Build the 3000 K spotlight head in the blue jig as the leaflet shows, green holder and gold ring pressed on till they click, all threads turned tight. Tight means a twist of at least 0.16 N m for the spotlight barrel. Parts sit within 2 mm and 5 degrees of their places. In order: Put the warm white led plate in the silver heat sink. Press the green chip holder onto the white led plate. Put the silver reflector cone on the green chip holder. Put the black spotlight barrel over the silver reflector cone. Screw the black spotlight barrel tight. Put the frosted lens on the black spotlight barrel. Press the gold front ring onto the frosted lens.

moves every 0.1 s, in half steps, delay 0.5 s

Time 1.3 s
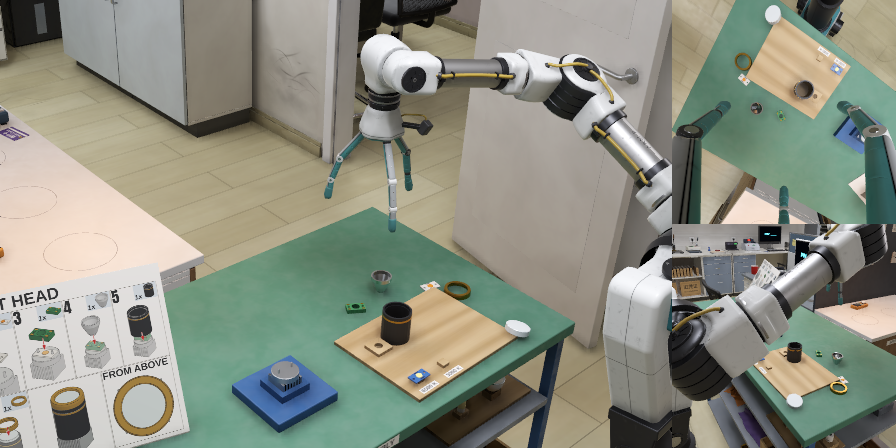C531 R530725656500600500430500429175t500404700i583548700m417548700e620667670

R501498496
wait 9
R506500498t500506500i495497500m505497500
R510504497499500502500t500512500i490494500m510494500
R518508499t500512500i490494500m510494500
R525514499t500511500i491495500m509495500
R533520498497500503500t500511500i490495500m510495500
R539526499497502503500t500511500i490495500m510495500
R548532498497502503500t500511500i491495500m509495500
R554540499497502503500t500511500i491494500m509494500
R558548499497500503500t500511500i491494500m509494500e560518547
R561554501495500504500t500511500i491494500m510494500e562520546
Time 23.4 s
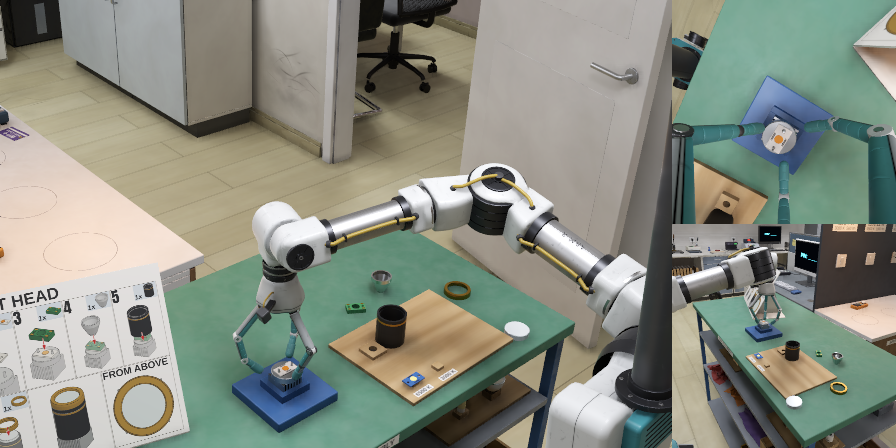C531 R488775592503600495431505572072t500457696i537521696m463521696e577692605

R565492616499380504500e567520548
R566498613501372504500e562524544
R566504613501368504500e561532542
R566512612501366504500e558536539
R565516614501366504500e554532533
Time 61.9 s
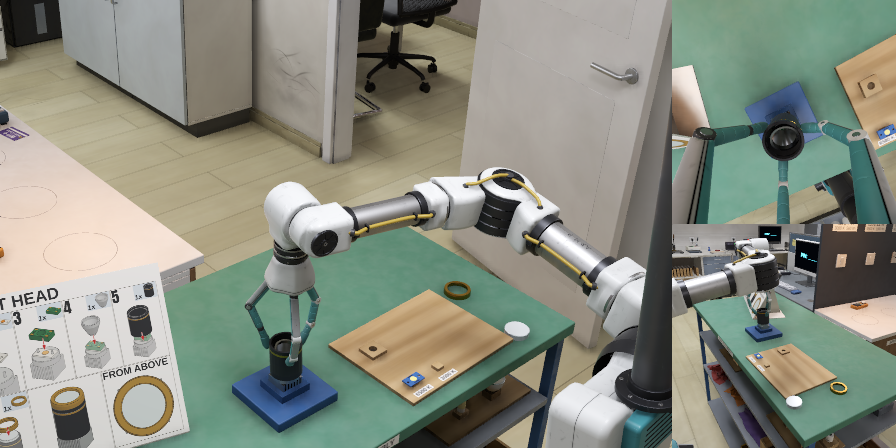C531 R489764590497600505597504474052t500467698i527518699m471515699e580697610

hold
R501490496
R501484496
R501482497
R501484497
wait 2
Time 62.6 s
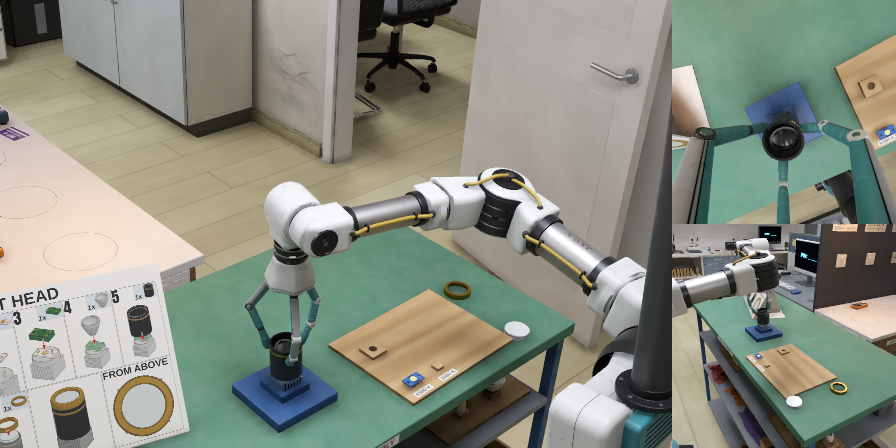C531 R489764590497600505597504474052t500467698i527518699m471515699e580697610

R499496496
hold
Ri473484491m525487493
hold
hold
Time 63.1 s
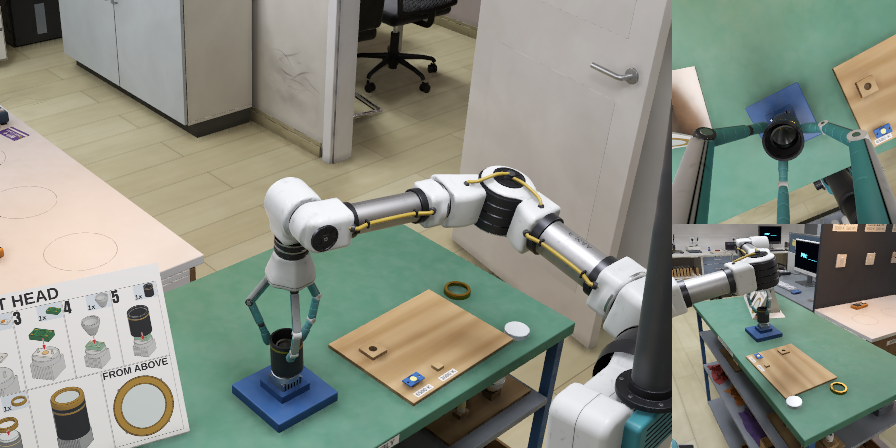C531 R490762590498600505597504474052t500467698i527518699m471515699e580696609

hold
hold
R499500498
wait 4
R502504499497500505500
R503508501495500510500
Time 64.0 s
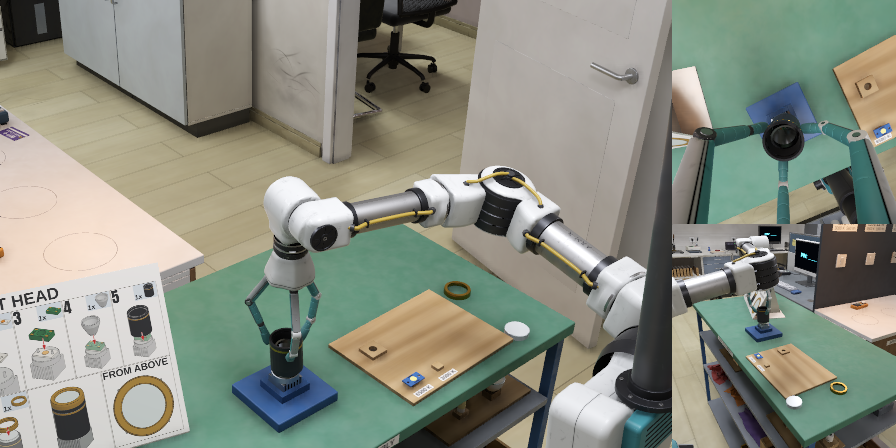C531 R489762590498600505597504474052t500467698i527518699m471515699e580696609

R503512503
R503510501495500506500
R501510497
R501508496
hold
R499502498
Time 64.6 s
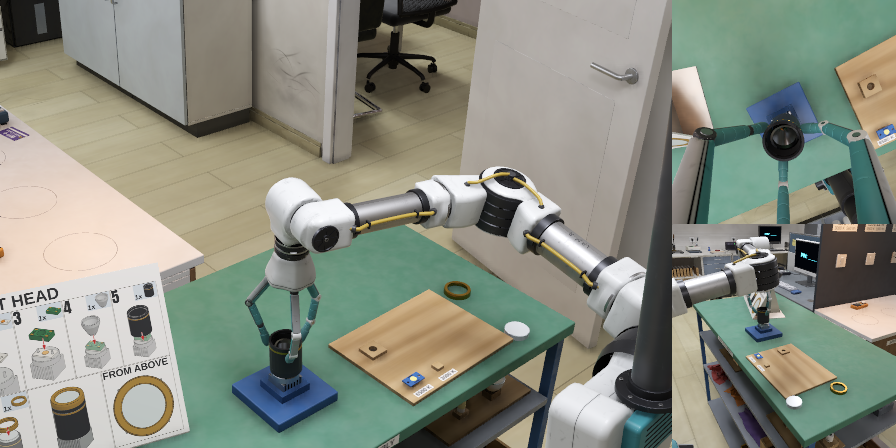C531 R489763590495600504596506474052t500467698i527518699m471515699e583698612

hold
Rt501517497i473483490
hold
hold
Rt500509498i486491496m513494497
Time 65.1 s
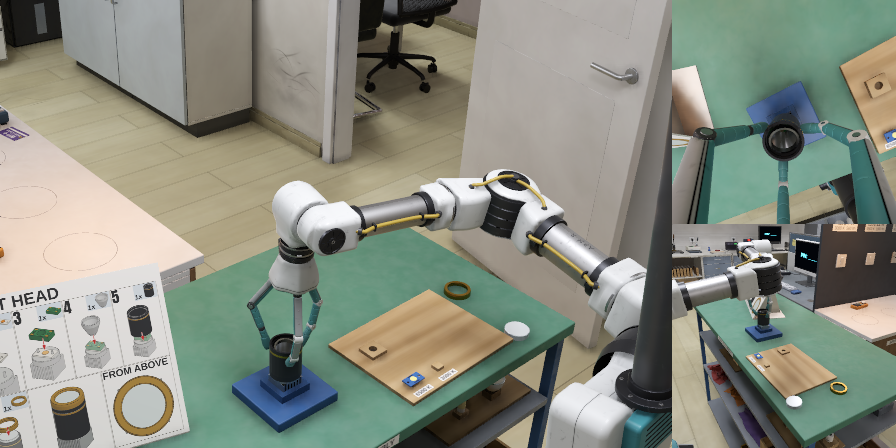C531 R489765591493600502596507474052t500467698i527518699m471515699e583700612

Rt500500499i500500501m500501500
Rt500499500i501501500m499501500
Rt500498500i501501500m499501500
Ri501500500m499500500
Rt500497500i502501500m498501500
Rt500495500i506501500m495503500
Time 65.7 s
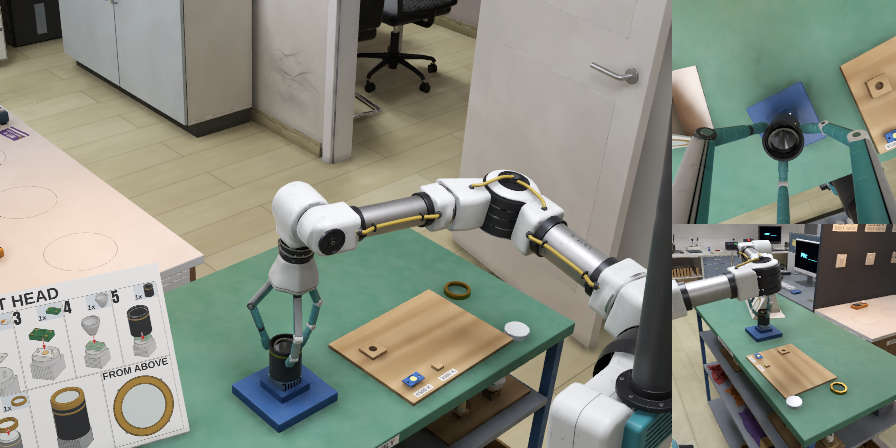C531 R489765591493600502596507474055t500466698i528519699m470516699e583700612

Rm496503500
Rt500497501
Ri502500501
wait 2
R499498496498500492500
R497498497496500487500
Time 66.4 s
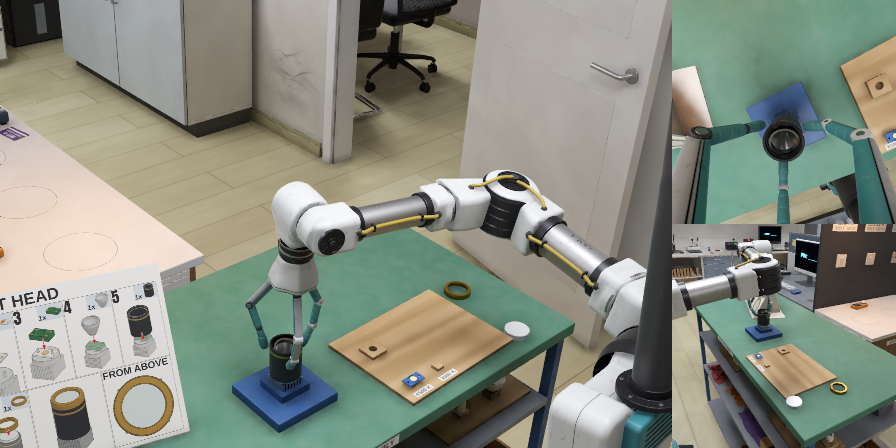C531 R489766591493600502596507474069t500459699i535521700m465520699e583700612

R497498497496500487500
hold
hold
R501496497
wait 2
Rt500505500i496497500m504498500
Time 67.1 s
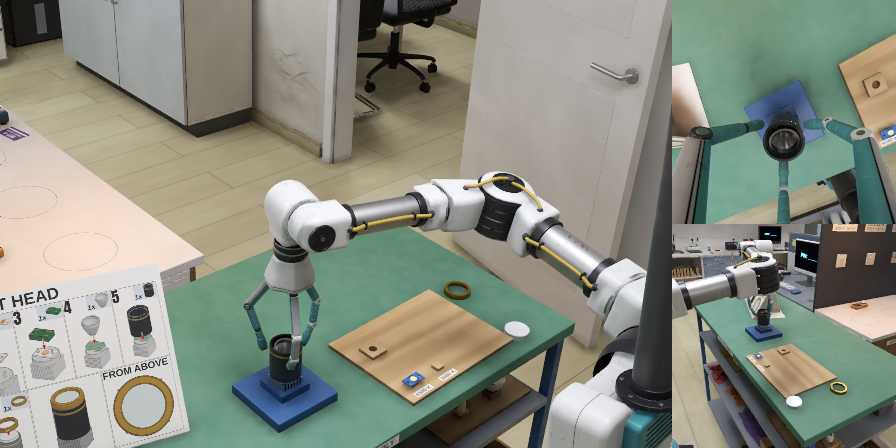C531 R489766591500600500597500474069t500459700i535521700m465520699e580700610

hold
Rt500505500i496497500m504498500
Rt500505500i495497500m504498500
Rm504498500
Rt500504499i495497498m504498499
Rt500509498i489493497m510494498
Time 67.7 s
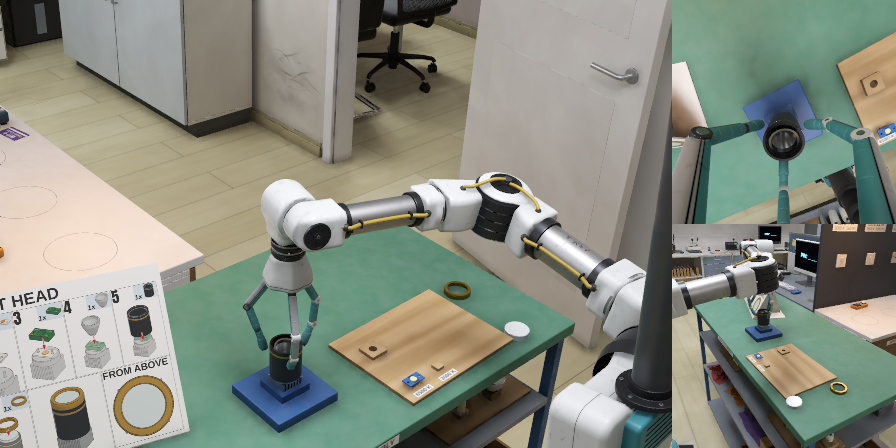C531 R489765591500600500597500474062t500463700i533519700m467518699e580700610

Rt500514497i482490495m517491496
R499498496502512499500t500514497m517491496
R501498496502534499500e494496495
R501498497502568499500
R501498497500602500500m515490496e497490497
R501498497500624500500
R501498497500636500500e499486496
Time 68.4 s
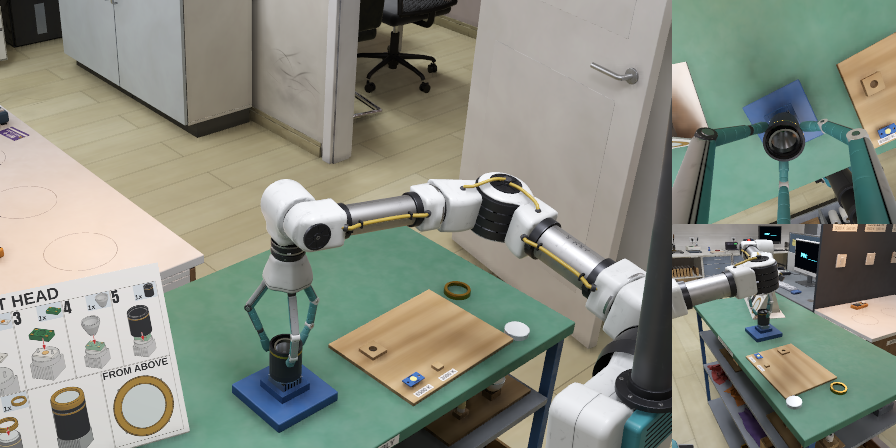C531 R489766591500600500596500471053t500468699i529517699m471517699e580700610

R501498496500642500500
R501498496500644500500e501482496
R499498496500644500500
R499498498500642500500
R499498496500642500500e498484494
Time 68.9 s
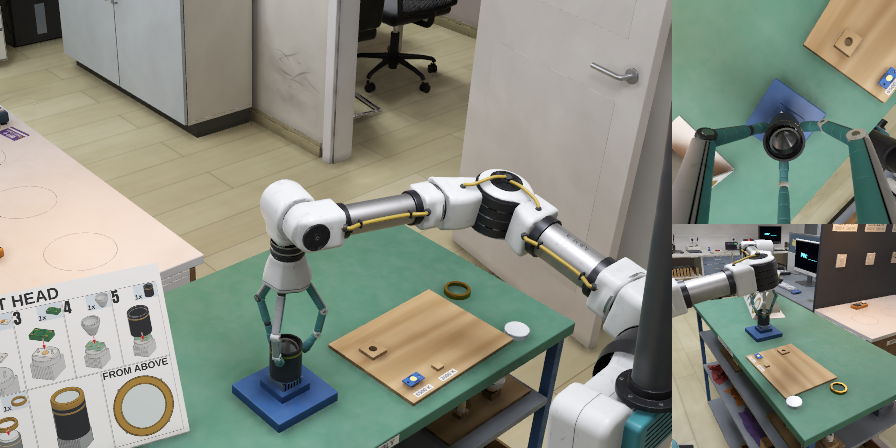C531 R489766591500600500548500412053t500468699i529517699m471516699e579697609

R501498497500642500500
R501498497500644500500e500478494
R501498496500644500500
R499498496502644499500e500478492
R499498496500642500500
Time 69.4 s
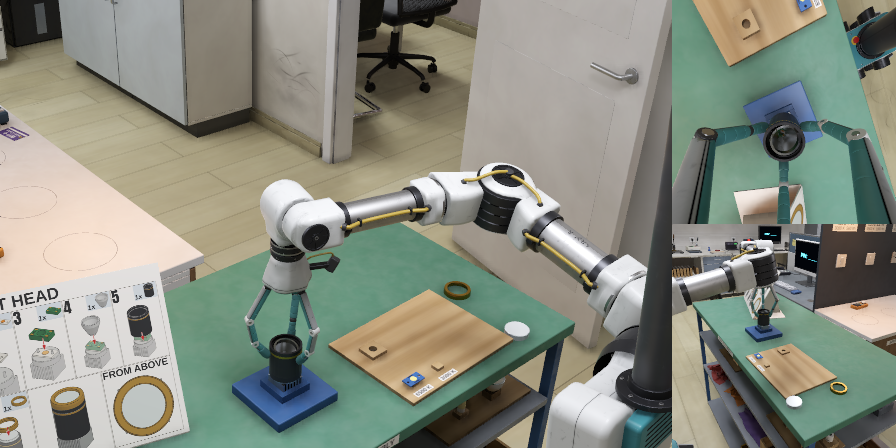C531 R489766591500600500450500413053t500468699i529517699m471516699e580694608

R499498498500642500500e497478490
R499498498500642500500
R501498497500644500500
R501498496500644500500e499478490
R501498497500642500500
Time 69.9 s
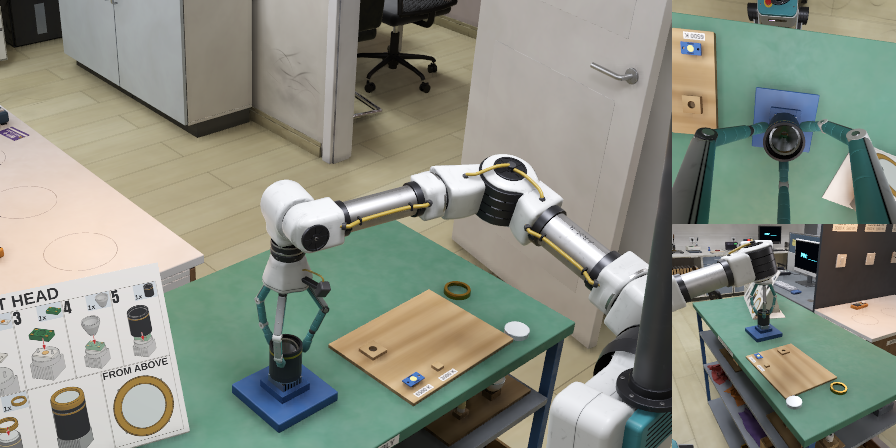C531 R489766591500600500401500488053t500468699i529517699m471516699e580689607

R501498497502642499500e497468482
R499498498502642499500
R501498497500644500500
R501498497501630502500e498478488
R501498497501604502500
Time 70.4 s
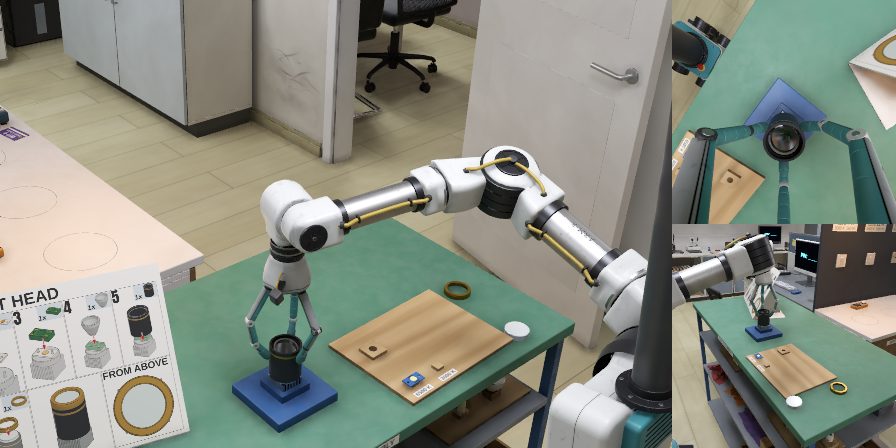C531 R489766591500600500439500579053t500468699i529517699m471516699e580684605

R501498497502570499500
hold
hold
R501498497500504500500
hold
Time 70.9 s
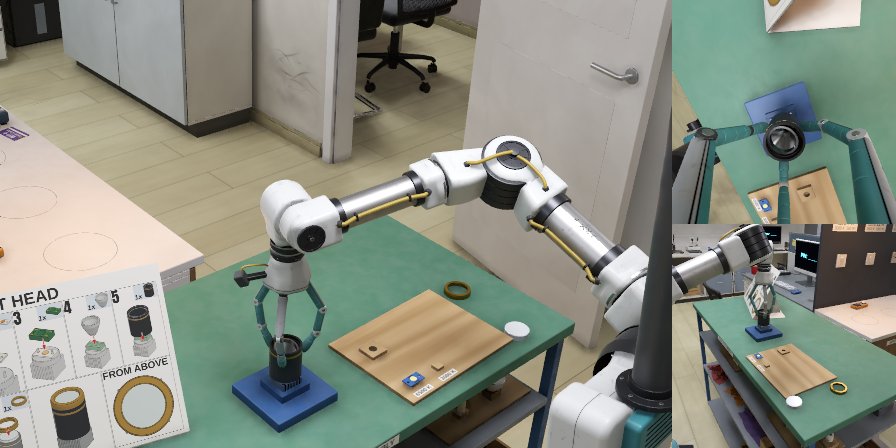C531 R489766591500600500529500596053t500468699i529517699m471516699e580678602

hold
R501498497500496500500t500509498i487493497m512493497
R501498497500486500500t500503499i496498499m504498499
R501498497500446500500t500499500i501500500m499500500e497512505
R501498497500402500500t500499500i501500500m499501500
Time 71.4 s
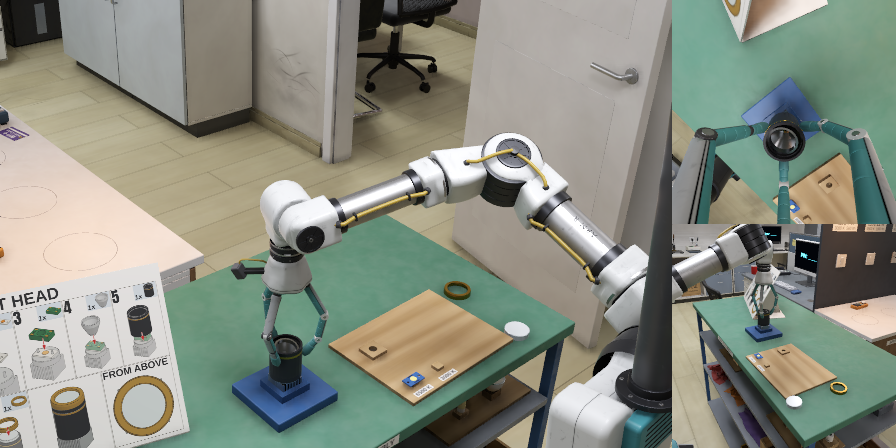C531 R489766591500600500544500590053t500468699i529517699m471516699e579677601

R499498498500370500500t500499500i502501500m499501500
R499498496500356500500t500498500i502501500m498502500e500532515
R499498498500354500500t500496500i504502500m496503500
R501498497500352500500t500495500
R501498496500352500500t500497500e498534513
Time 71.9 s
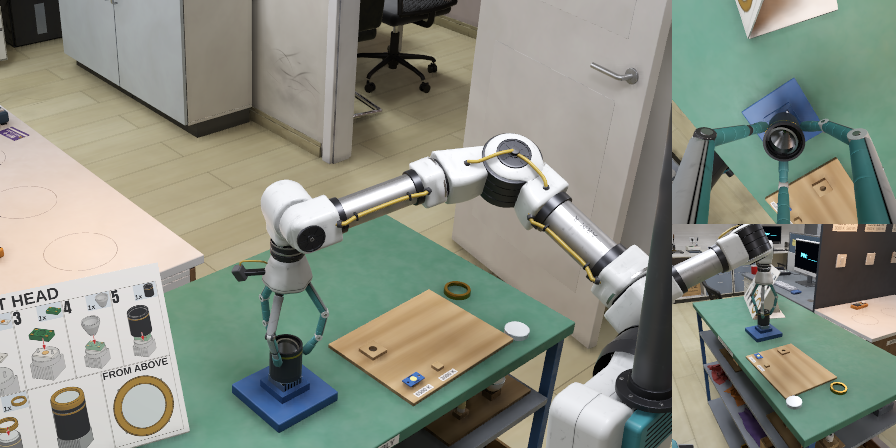C531 R489766591500600500521500598056t500466699i530518699m469516699e580679602

R501498497500352500500
R499498496500352500500e499526509
R499498496500352500500
R499498496500352500500
R501498497502352499500e498526507
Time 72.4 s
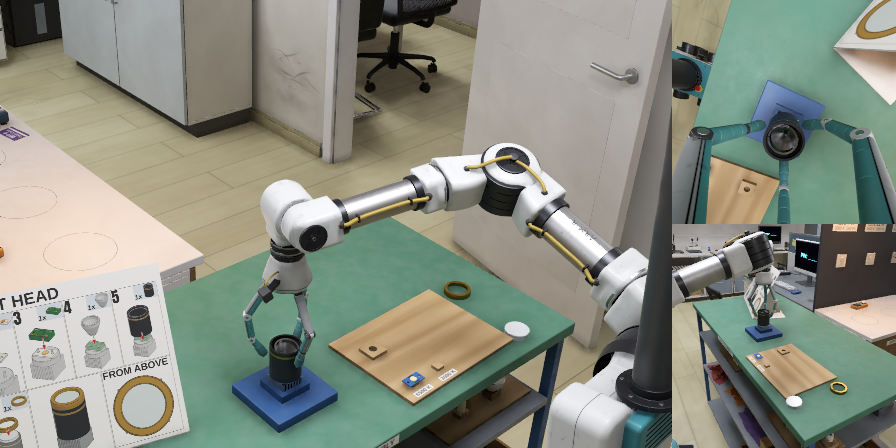C531 R489766591500600500426500567066t500460699i534520699m466520699e580685606

R501498497500352500500
R501498497502352499500e497518503
R499498496500352500500
R499498498500352500500
R501498496500352500500e497520503
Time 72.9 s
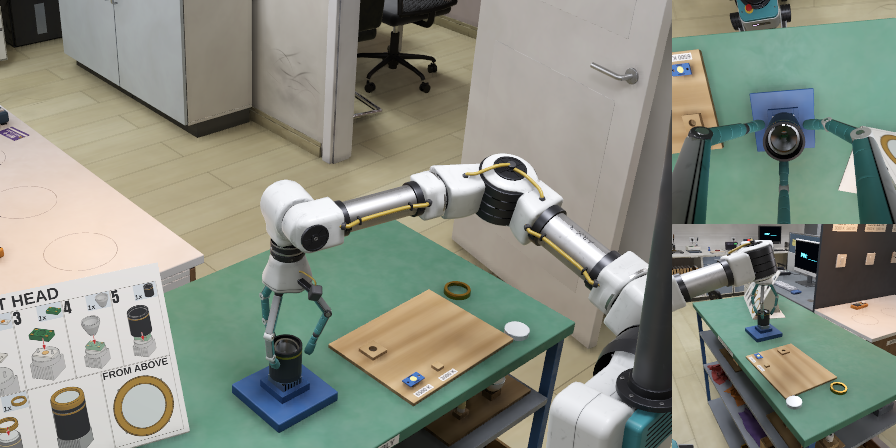C531 R489766591500600500405500467066t500460699i534520699m466520699e580691608

R501498497502352499500
R499496496502350499500
R501498496500350500500e496516501
R499500498500352500500
R499498498500356500500
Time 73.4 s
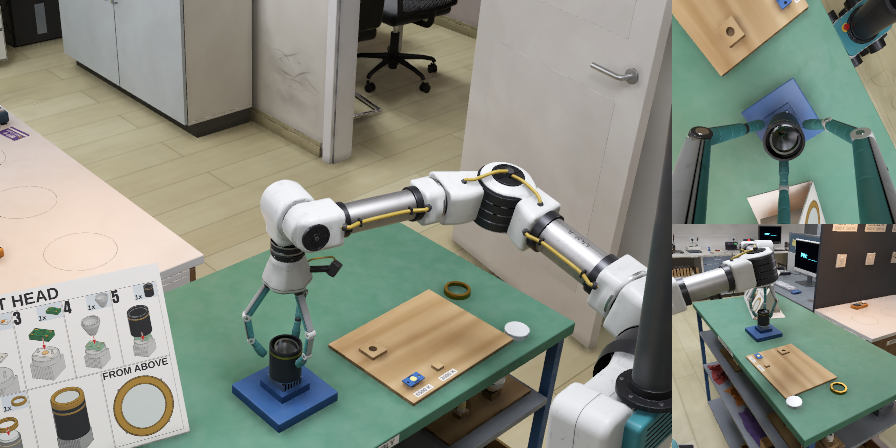C531 R489766591500600500494500400066t500460699i534520699m466520699e580695609

R501498497500380500500
R501498496500410500500e498510501
R501498496500448500500
hold
hold
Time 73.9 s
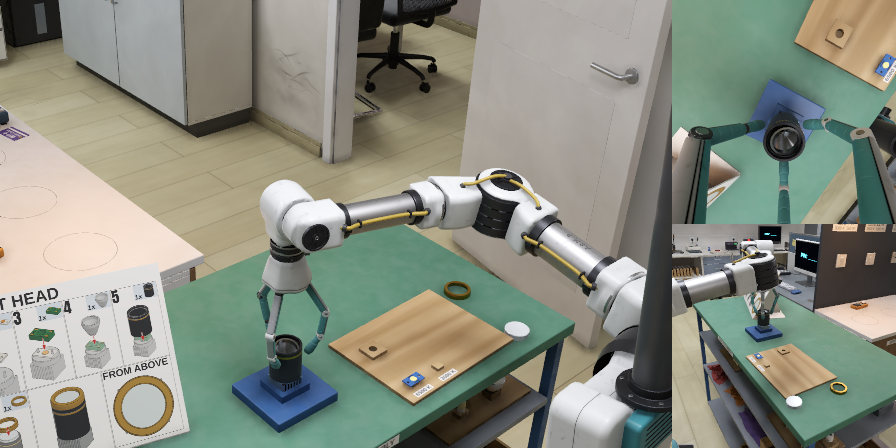C531 R489766591500600500584500445066t500460699i534520699m466520699e579698609

R499498498
hold
hold
Rt500504500i496498500m504498500
hold
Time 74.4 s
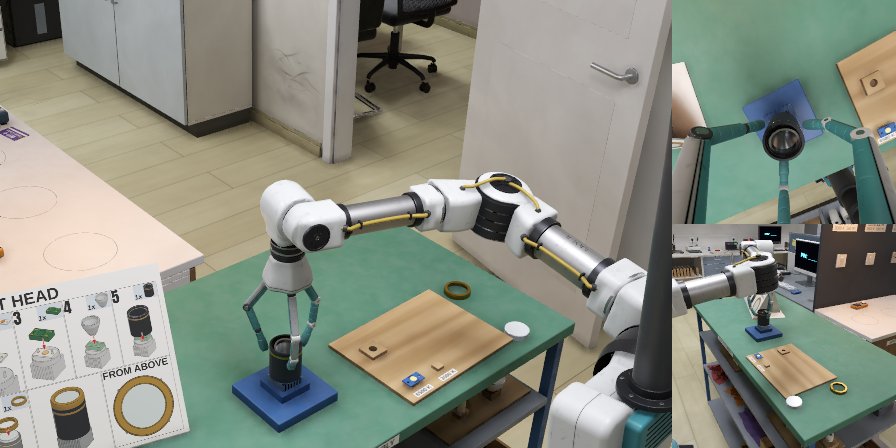C531 R489766590500600500597500474066t500460699i534520699m466520699e579699609

Rt500504500i496498500
Rt500504500i496498500m504498500
Rt500502500
Rt500506499i491495498m509495498
Rt500511497i485491496m515491496
Rt500513497i483490495m517490496
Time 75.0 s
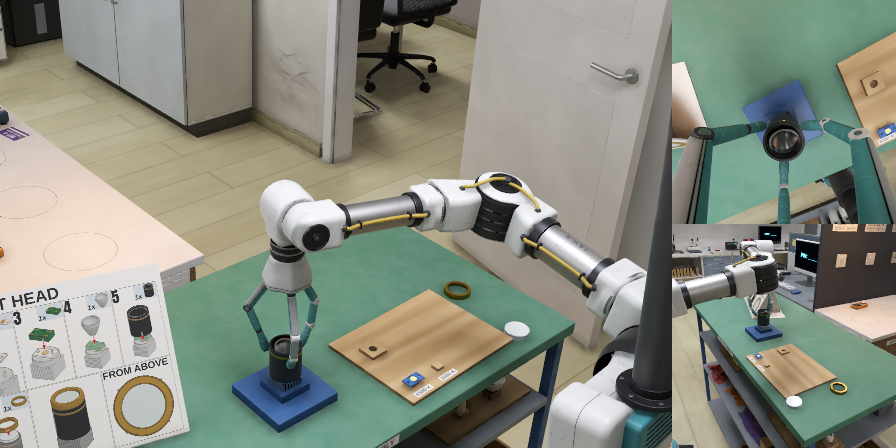C531 R489766591500600500596500474058t500465699i530518699m469518699e579699609

R501498497500512500500
R501496496500534500500
R501496497500566500500i483491496
R501498496502600499500e499488496
R499498496502624499500
R501498496502638499500
R501498497500642500500e501486497
R501498497501644502500
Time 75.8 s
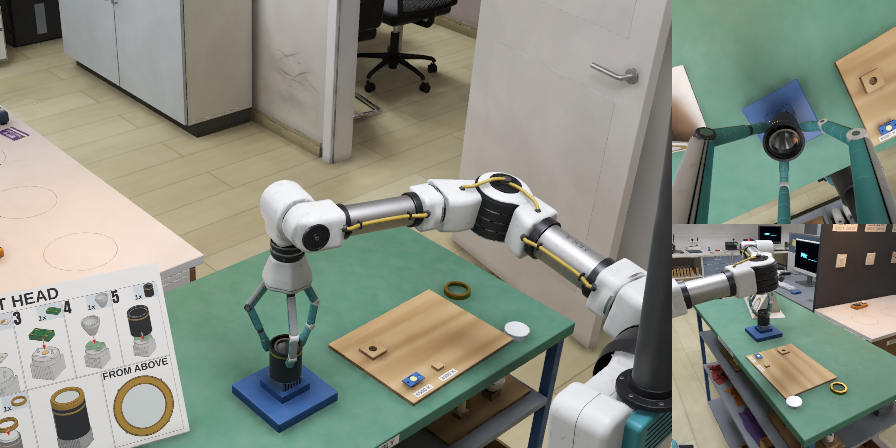C531 R489766591500600500593500464053t500467698i529516699m472517699e579699609

R499498498500642500500
R501498497500642500500e499486496
R499498498500642500500
R499498498502644499500
R501498497502644499500e500482494
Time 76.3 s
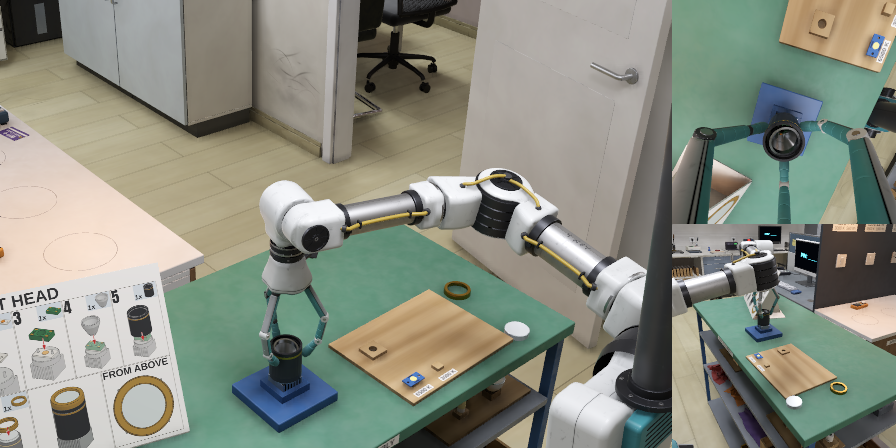C531 R489766591500600500529500404053t500467698i529516699m472517699e580696609

R501498496500644500500
R501498497500642500500
R501498497500642500500
R499498498500642500500e497476490
R501498497500644500500
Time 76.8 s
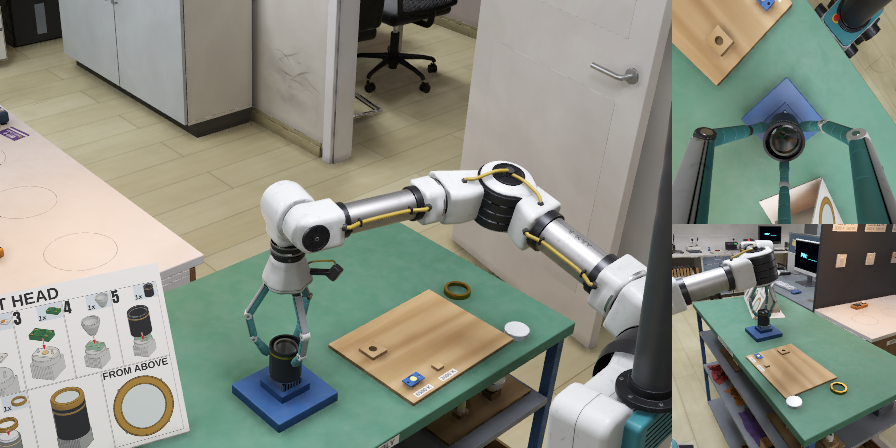C531 R489766591500600500426500433053t500467698i529516699m472517699e580693608

R501496497500644500500e496468487
R501498497500644500500
R501498497500642500500
R501498496502642499500e495472483
R501498496500642500500i482492496m515489496
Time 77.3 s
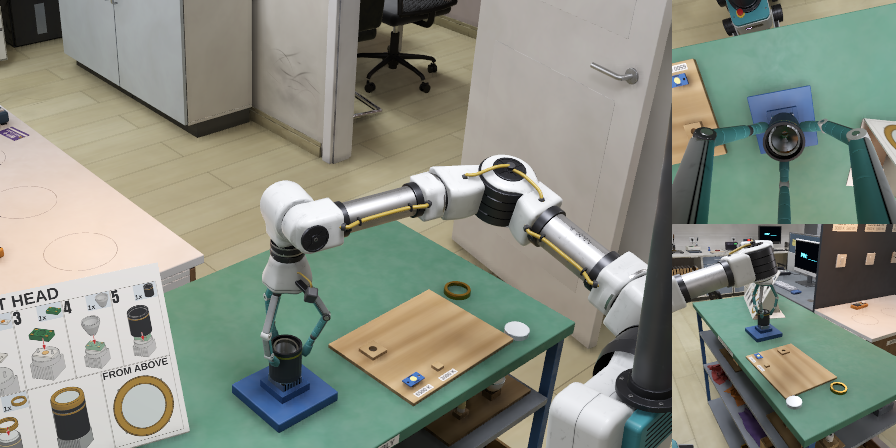C531 R489766591500600500402500518053t500467698i529516699m472517699e580688607

R501498496500644500500
R501498497500630500500e498478486
R501498497500604500500
R501498497500570500500
hold
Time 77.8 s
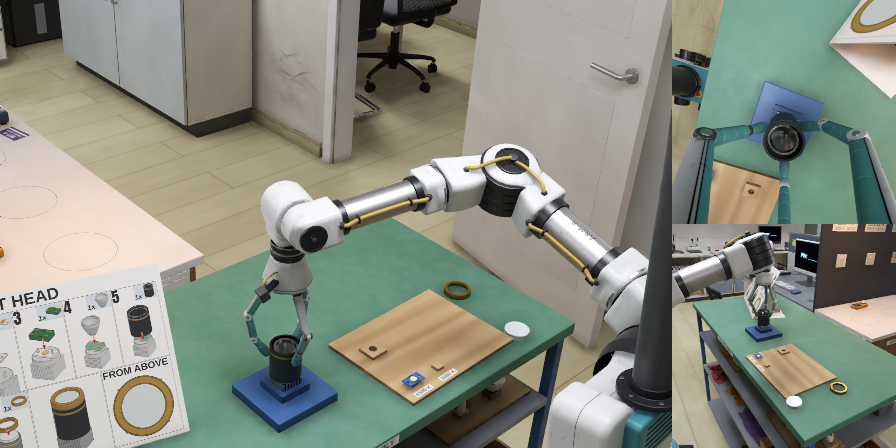C531 R489766591500600500465500594053t500467698i529516699m472517699e580682604

hold
hold
hold
R499498496502496499500t500509499i487493497m512492497
R499498496502486499500t500503499i496498499m504497499
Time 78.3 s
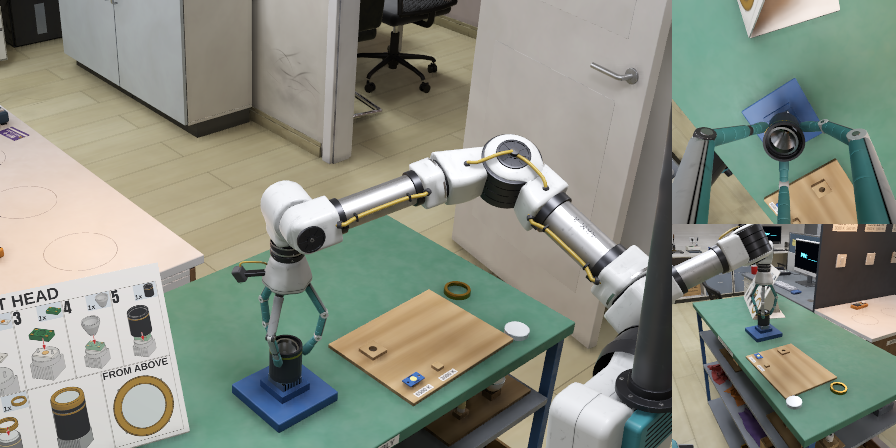C531 R489766591500600500543500590053t500467698i529517699m471516699e580678602

R501498496500446500500t500499500i501500500m500501500e498516507
R501498497500404500500t500499500i501501500m499501500
R501498497500370500500t500498500i502501500m499501500e498530515
R499498498500356500500t500498500i502501500m498502500
R499498498500352500500t500497500i503501500m497502500e500532515
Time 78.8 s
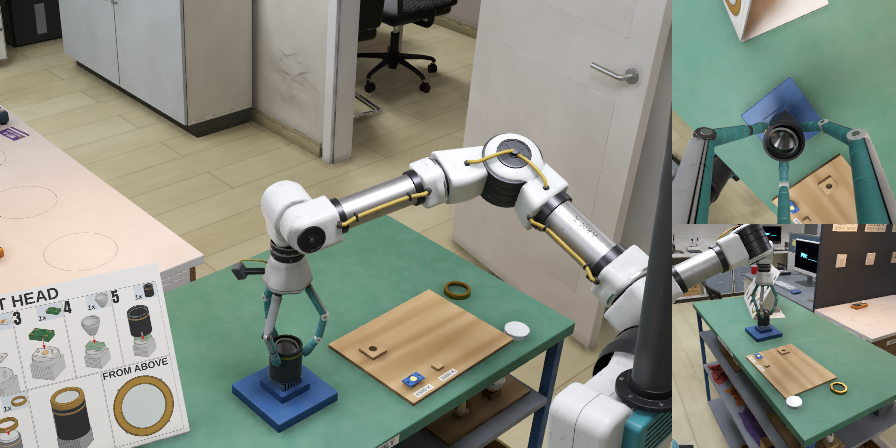C531 R489766591500600500540500592054t500466699i529517699m470516699e579678602

R501498497500352500500t500498500i503501500m497502500
R501498497500352500500t500498500
R501498496500352500500e497528511
R499498496500352500500t500498501
R499498498502352499500m499501501
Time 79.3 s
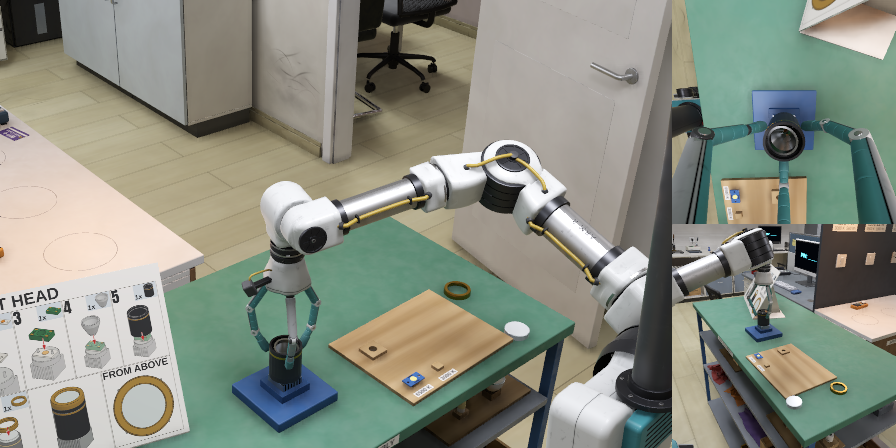C531 R489766591500600500460500592061t500463699i532519699m468518699e580683605

R501496496502352499500e498526507
R501498497501352497500
R499498498499352498500e494522502
R499500498499352498500
R499498496500352500500e499520504
